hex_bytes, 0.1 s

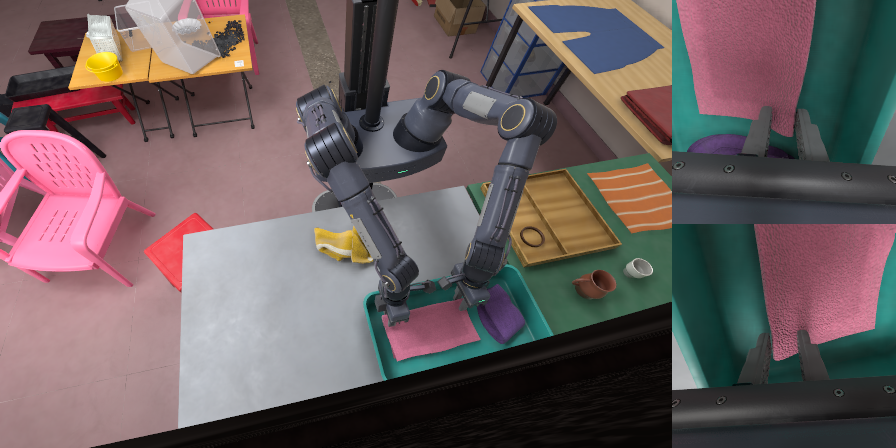R 157 915 242, 4 98 -19, 21 -19 -96, 26. L 364 914 286, 4 98 -19, -21 19 96, 24. Base. Camera 951, 1 86 51, 100 -1 0

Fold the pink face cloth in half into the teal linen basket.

7FC800740800800800C348077FD73D800800800C33800800800
